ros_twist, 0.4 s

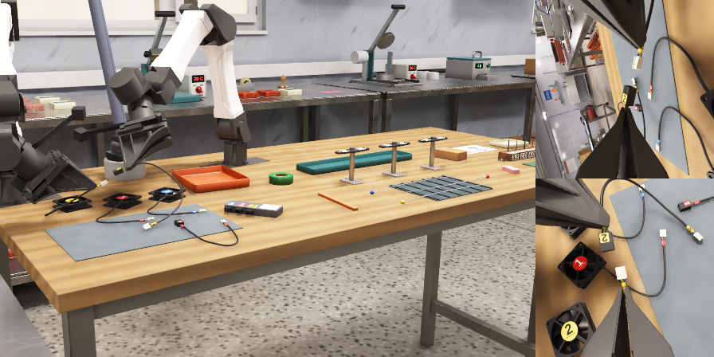R 279 -217 68, 17 67 -73, 96 -28 -4, 3. L 289 -141 95, 81 -36 -47, -30 43 -85, 3. Camera 1400 -715 369, -74 63 -24, 64 76 1

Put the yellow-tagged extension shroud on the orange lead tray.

right_twist: {linear: {x: -0.002, y: 0.004, z: 0.003}, angular: {x: 0.03, y: 0.00, z: 0.00}}
right_gripper: {position: 0.000}
left_twist: {linear: {x: 0.000, y: 0.000, z: 0.000}, angular: {x: 0.00, y: 0.00, z: 0.00}}
left_gripper: {position: 0.000}
